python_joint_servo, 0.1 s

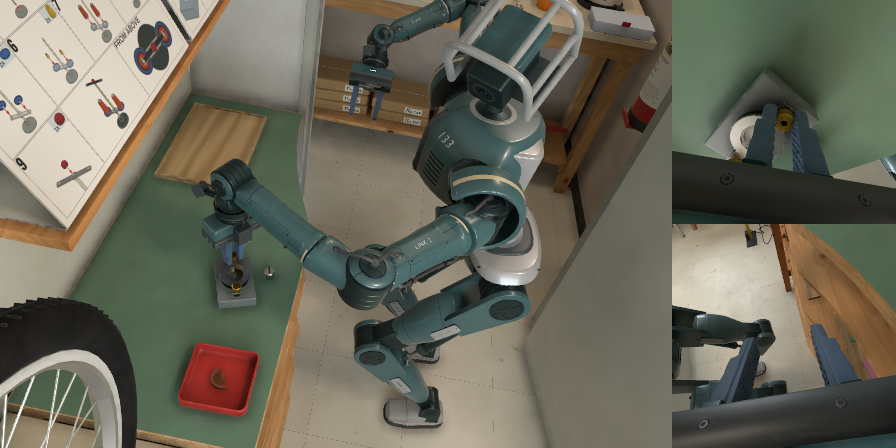R joints 27 108 -30 137 -26 48 -75, 291 -197 92, 9 81 -57, 99 -10 1, 50. L joints 94 48 -83 81 -89 100 -11, 529 303 50, 0 1 -100, -70 -72 0, 16. Torso joints 272. Base. Camera 361 1105 1009, -2 -70 -72, -99 -8 11
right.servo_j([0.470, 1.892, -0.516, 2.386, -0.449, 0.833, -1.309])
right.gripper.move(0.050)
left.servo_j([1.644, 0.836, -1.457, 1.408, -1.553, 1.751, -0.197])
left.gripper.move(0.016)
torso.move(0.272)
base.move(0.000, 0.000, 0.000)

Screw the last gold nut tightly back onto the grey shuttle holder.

right.servo_j([0.469, 1.891, -0.517, 2.385, -0.450, 0.833, -1.310])
left.servo_j([1.637, 0.832, -1.446, 1.404, -1.558, 1.755, -0.678])
left.gripper.move(0.000)
